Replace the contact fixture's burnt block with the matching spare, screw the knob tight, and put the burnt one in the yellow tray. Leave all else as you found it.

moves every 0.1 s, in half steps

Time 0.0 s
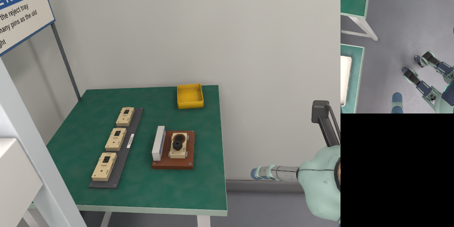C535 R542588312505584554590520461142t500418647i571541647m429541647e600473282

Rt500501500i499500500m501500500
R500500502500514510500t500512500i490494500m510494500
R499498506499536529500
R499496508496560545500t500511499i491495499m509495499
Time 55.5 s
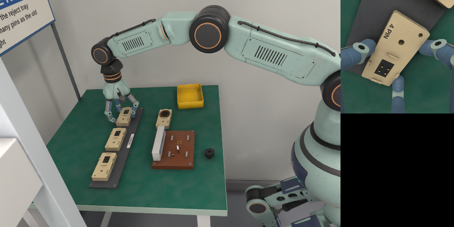C535 R438640449500600500400500510060t500462647i532520647m468520646e520559424

R500500500t500522492i476483489m525483489
R500496500i480484491m520484491
R500490500t500526491i480484490m520484490
R500480500i485485492m514485492
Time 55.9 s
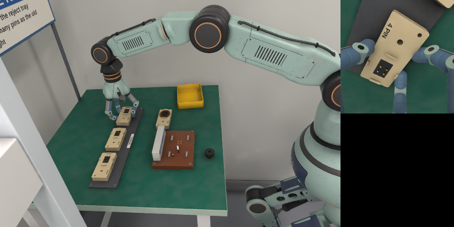C535 R438639449500600500400500510044t500461647i519517643m481517643e520559424

R500470500i485485491m514485492
R505452495500500502500
R510442490501500506500
R521444480505500519500
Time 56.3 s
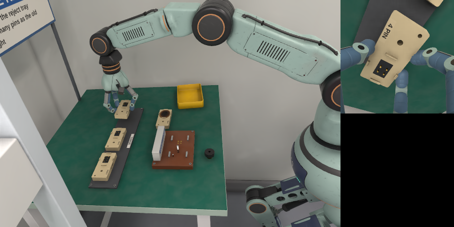C535 R439630448498600500401498510041t500462647i516517642m484517643e523552423

R530452473508500533500i489485493
R546458460509500541500
R558466449510500547500
R574474437507500541500
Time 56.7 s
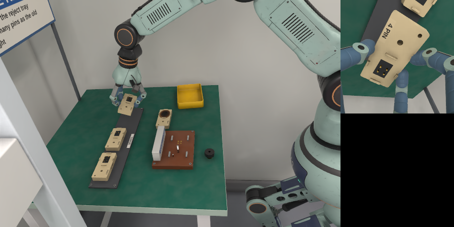C535 R447620440468595507406468508041t500461647i516517642m484517642e543524414

R584482425503500530500
R589492418496498515500
R589498414492496501500
R587504414489498482500
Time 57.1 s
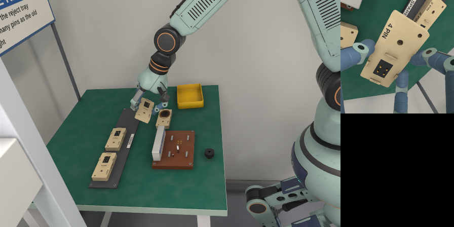C535 R463617425454589506412454508041t500461647i516517642m484517642e563510406

R583512415485498458500
R576522420487498445500
R568534425488498443500
R553544444492500455500
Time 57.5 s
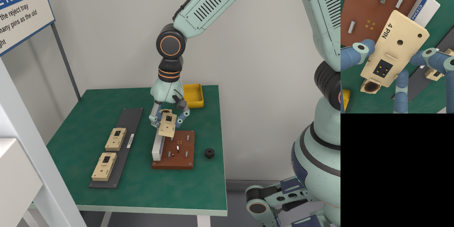C535 R481621408481598498402481509041t500461647i516517642m484517642e563510403

R529546469496500474500
R512534488498500488500
R504516497
hold
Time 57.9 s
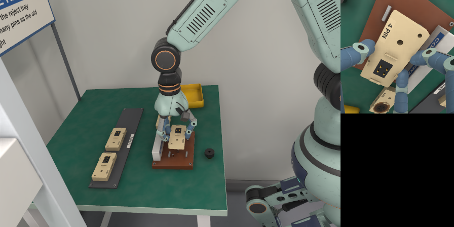C535 R487629401498600496401498510041t500461647i516517642m484517642e558513403

hold
hold
R500502500500500498500
R502508500499500494500
R500510502
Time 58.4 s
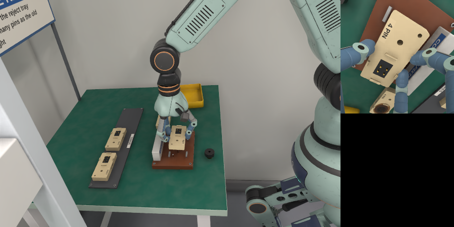C535 R488629401499600495400499510041t500461647i516517642m484517642e556513403

R500510502
R500510500
R500512500
R500512500
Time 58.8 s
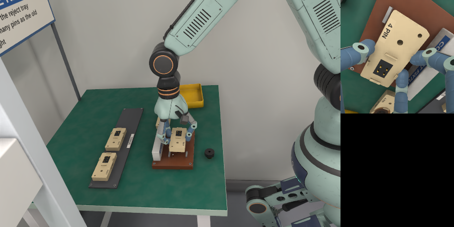C535 R488632401500600495400501510041t500461647i516517642m484517642e555514403

R502510502
R502510502
R500512502
R500510502502500498500
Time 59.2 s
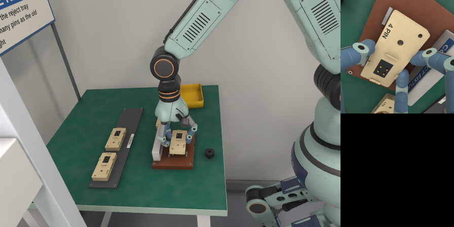C535 R488635401500600495401501510040t500462647i515518642m485518642e553515403

R502506502
R502502502500500500500
hold
hold
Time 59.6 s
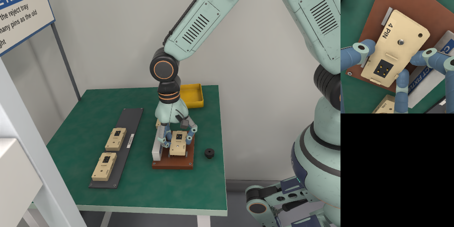C535 R488635402501600495401501510040t500462646i515518642m485518642e553515403

R500502500504500497500
R500504498509500490500
R498506498512500488500
R498508498
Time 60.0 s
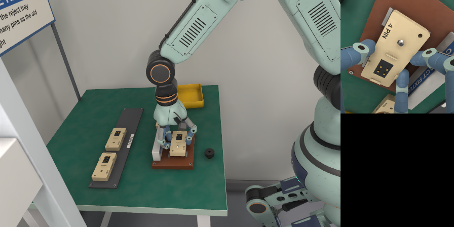C535 R488636401505600499401505511040t500462646i515518642m485518642e550517402

R500510500
R502512502
R500508500
hold
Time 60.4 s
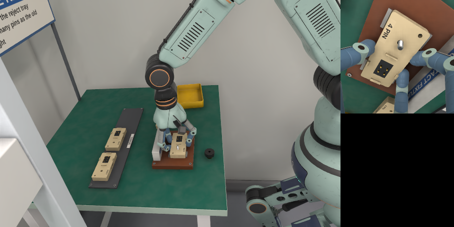C535 R488638401507600501401507511040t500462646i515517642m485518642e549518402

R500500500
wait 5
Rt500515497i494493497m506492497
R500498500t500501500i499499500m501499500
Rt500498500i502501500m498501500
R500496500t500496500i504502500m496502500
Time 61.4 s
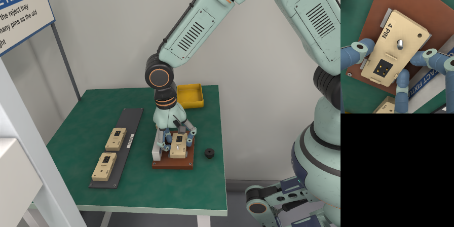C535 R488638401507600501401507511044t500459647i516519642m484519643e549518402

R500494500t500492500i514505502m486505502
R500488500t500492499i520507503m481507503
R500478500t500497500i522507503m483503503
R500470500t500503500i520505502m489502502
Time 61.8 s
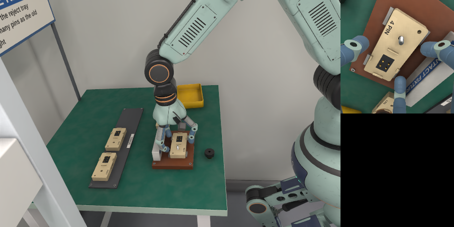C535 R488634401507600501401506511071t500453647i535524646m466524646e551517402

R498462500i516502501m493499501
R502458500500494498500i505498501m497498501
R517466493498466500500i496497500
R534476486494434501500i492497500m500499500
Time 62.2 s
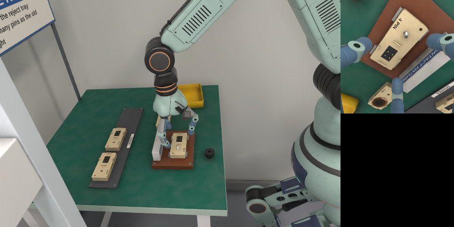C535 R490626401506600501400506493075t500456647i542523646m462522647e556514401

R545486480494408501500
R547492480494396503500
R547496480494390503500
R546500482494390503500
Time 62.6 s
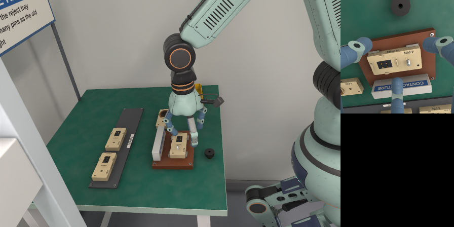C535 R500625396503600501434503425071t500456647i538522646m463522647e565509401

R546504482496388503500
R546508482496390503500
R544514482496394503500
R540522483498404502500
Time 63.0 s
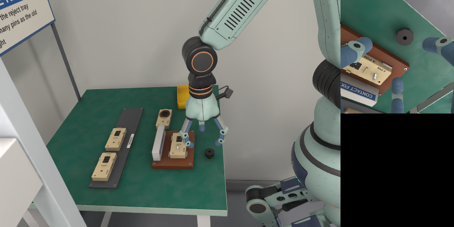C535 R510627392501600500509500400071t500456647i538522646m463522647e573506401

R529528489500424502500
R515528495500446500500
R506518499500472500500
R500504500500492500500
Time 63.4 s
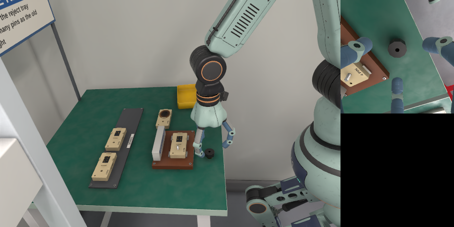C535 R513632391500600501541501409071t500456647i538522646m462522647e572506400

hold
R500500500
R500502500t500505500i496498500m504497500
R500512500
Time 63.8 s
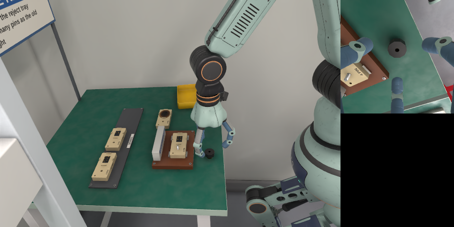C535 R513632391500600500541500409068t500458647i537521646m464521647e572506400

R500524500t500505500i496498500m504498500
R500530500t500505500i496497500m505498500
R500530500i496497500
R500524500t500504499i496497499m505497499
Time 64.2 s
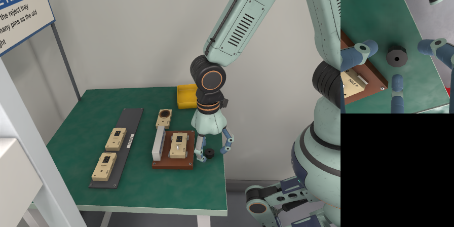C535 R513638391500600500541500409057t500464647i532518646m469518647e568508400

R500516500t500511497i487493496m513492496
R500508500t500501500i499500500m500499500
Rt500498501m497502501
hold
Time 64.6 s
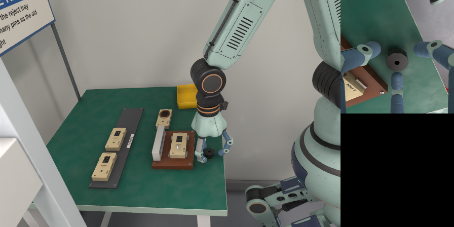C535 R513640391500600500541500409051t500466646i529517646m471516646e566509400

Rm497502501
Rt500505500i497498500m504498500
hold
Rt500505500
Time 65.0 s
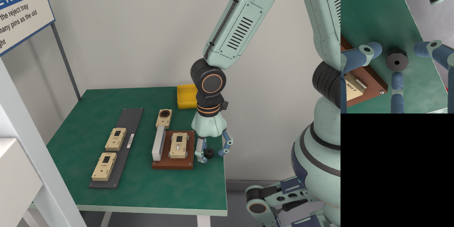C535 R513640391500600500541500409046t500470647i527516646m473516646e566509400

Rt500505500i497498500m504497500
Rt500505500i497498500m504498500
Rt500505500i497498500m504498500
Rt500505500i497498500m504498500
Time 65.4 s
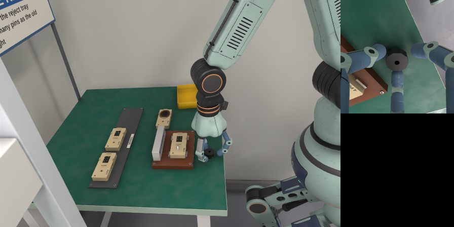C535 R513640391500600500541500409036t500476647i524514646m477513646e566509400

Rt500505500i497498500m504498500
Rt500505500i497498500m504497500
Rt500505500i497498501m504497500
Rt500505500i497498501m504497500
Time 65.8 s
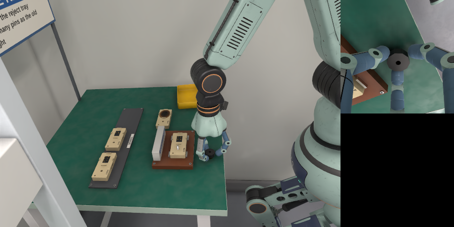C535 R513640391500600500541500409027t500481647i521512647m481511647e566509400

Rt500500499i496498501m499500500
Rt500501499i499500499m501499499
Rt500507497i492496496m508495496
Rt500512495i487493493m515492493
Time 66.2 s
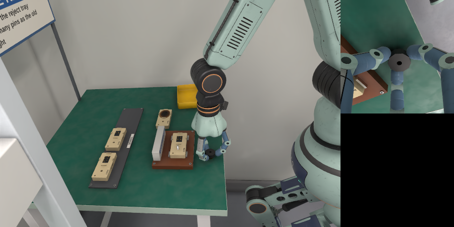C535 R513640391500600500541500409024t500483646i519511646m482510646e566509400

Rt500512495i486492493m515492493
hold
R500496500t500510496
R500488500
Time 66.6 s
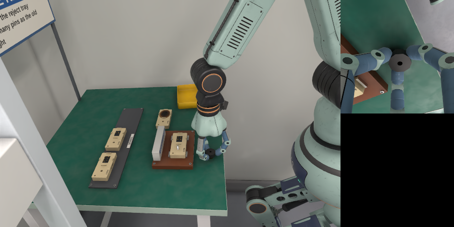C535 R513639391500600500541500409023t500484646i519511646m483510646e566509400

R500476500
R498464500500496500500
R490450502500476500500
R478442504500450500500
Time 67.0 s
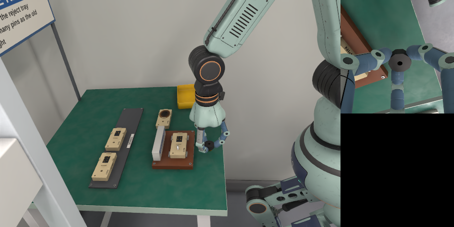C535 R511630392500600501552501415023t500484646i519511646m483510646e572506400

R454454506498426500500
R433468510498410500500t500511495i485492493m514492493
R421486512500410500500t500512494i484491492m516490491
R423500511500416500500t500514493i482490491m518489490
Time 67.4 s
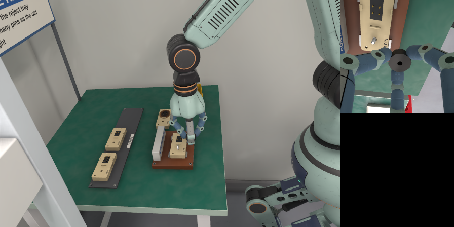C535 R497624394500600500593500463023t500484646i519511646m483510646e567508400

R441514508500436502500i481490491m519489490
R461518507500458502500
R480512503500480502500
Rt500510496i487493494m514493494
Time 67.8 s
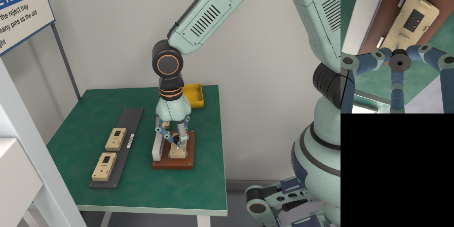C535 R489627395500600500599500489022t500484646i519511646m483510646e559512400

hold
hold
Rt500510495i486494494m514492493
hold
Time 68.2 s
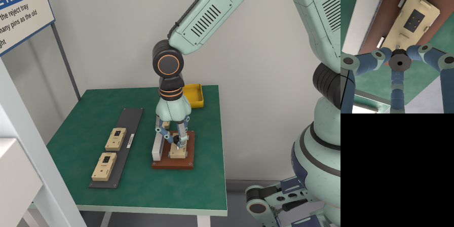C535 R490627395500600500599500489023t500484646i519511646m482511647e559512400

R498504500
R494508501
R494510501
R498510498
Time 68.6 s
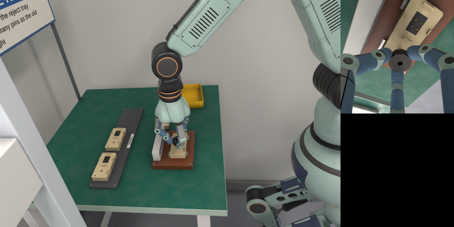C535 R489629395500600500599500489023t500484646i519512646m482510647e558513400

R500512500
R500512500
R500510500
R500510500
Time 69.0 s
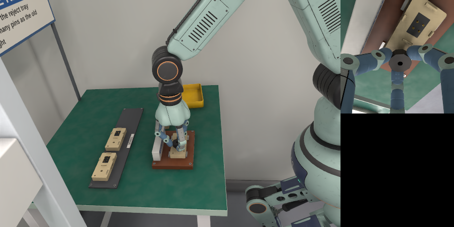C535 R489631395500600500599500489023t500484646i519512646m482510647e556513400

R500510500
Rt500511495i486492493m517492492
R500500500t500513494i483491492m519491490
hold
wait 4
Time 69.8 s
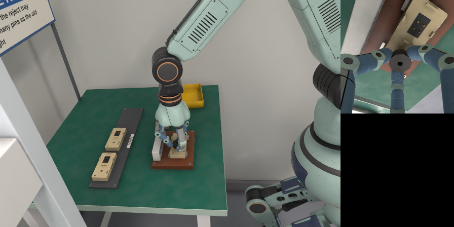C535 R489632394500600500599500489022t500484646i519511646m483511646e556514400

R502500502500546500500t500509495i487493494m515493492
R503500504500592500500
R503502504500610500500t500511495i486494494m516492492
R503500504500610498500t500513494i484493493m517491491
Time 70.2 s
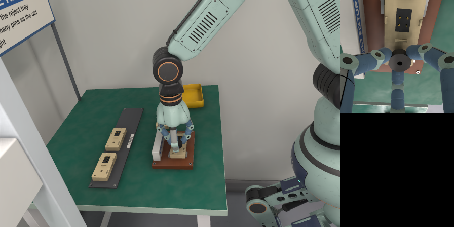C535 R489632395499600500579501439023t500484646i519511646m483511646e556514400

R504500501500612498500t500514493i482492491m519490489
R504502501500614500500i481492491m520490489
R504500499500612500500
R504500499500612498500
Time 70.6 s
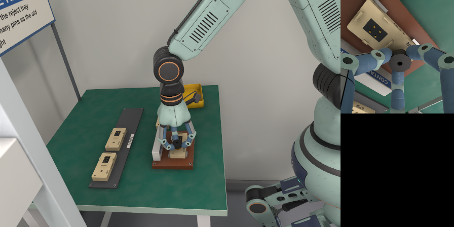C535 R489632395499600500507500400022t500484646i519511646m483511646e556513400

R504500497500612498500
R504500497500612500500
R501500496500612500500
R501500496500612500500
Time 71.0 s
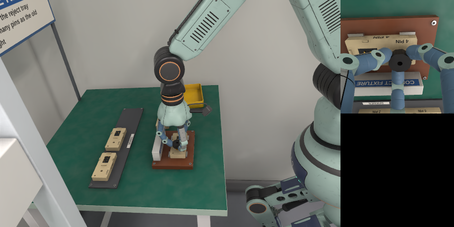C535 R490632395500600500430500428022t500484646i519510646m483511646e557513400

R499500496500612500500
R497500496500612500500
R497500496500612500500
R495500497500612500500
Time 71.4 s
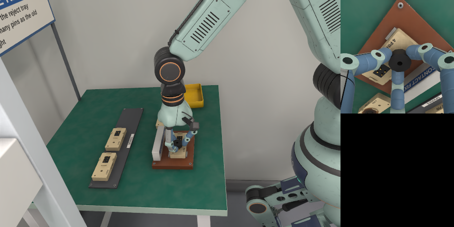C535 R490632395500600500400500504022t500484646i519510646m483511646e557513400

R496500499500612500500
R494500499500612500500t501515493i480493491
R494500501500614500500
R494500503500614502500
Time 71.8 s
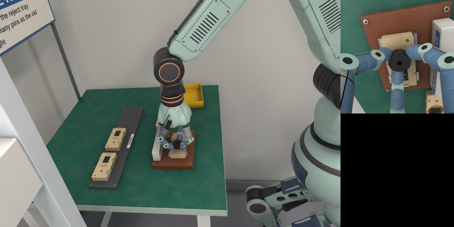C535 R490632394501600500437500578022t500483646i519510646m483510646e556513400

R496500503500612502500
R496500503500610500500
R497500505500612500500
R499500504500612500500t501516492i480495491
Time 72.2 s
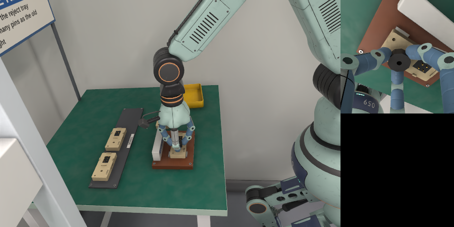C535 R490632394500600500515500599022t500483646i519510646m483510646e556513400

R499500504500614500500
R501500506500614500500
R501500506500612500500
R503500504500606498500
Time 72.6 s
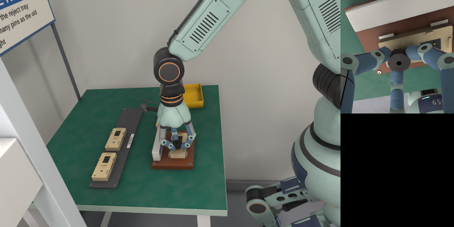C535 R489632394499600499584501554022t500483646i519510646m483510646e557513400

R503500504502566498500
R505500503502524498500
hold
R505500503500500500500
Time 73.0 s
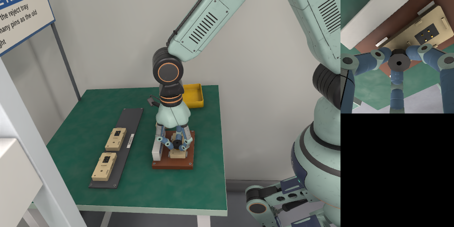C535 R489632394500600500596500527022t500483646i518511646m483510646e556513400

hold
hold
R500500500500500500500
hold
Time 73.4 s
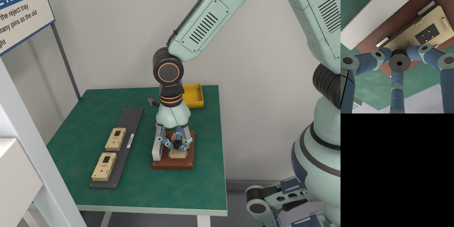C535 R489632394499600500596501526022t500484646i519511646m483510646e556513400

Rt501516492i482494492
R502500502
R500500500500500500500
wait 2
Rt501515492i481493491
Rt501514493i482493492m519490490
R502500502500496500500t500507497i491497497m509495496
R507500503500492498500t500499500i500500501m500500501
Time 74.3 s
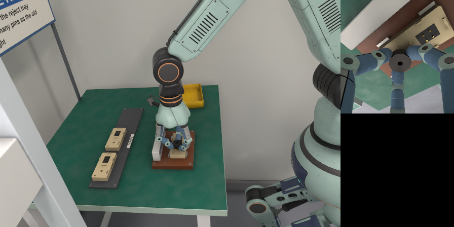C535 R489632394499600500596501527023t500484646i519511647m483511646e556514400

R507500503500484498500t500498500i502501500m498501500
R505502503500476500500t500497500i504503500m497503500
R502502502500450500500t500491499i507505499m494506499
R502500502500412500500t500490499i505503500m493505499
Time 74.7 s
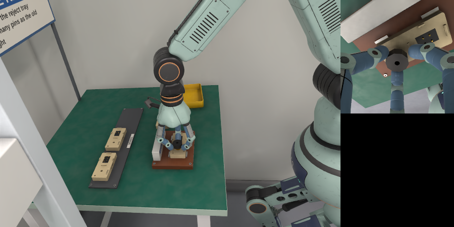C535 R490632395500600500588500547032t500478647i522513647m479512646e556513400

R500500500500388500500t500491499i502501500m496502500
R500500500500384502500t500497500
R500500500500384502500t500501501
R500500500500382500500m501499500
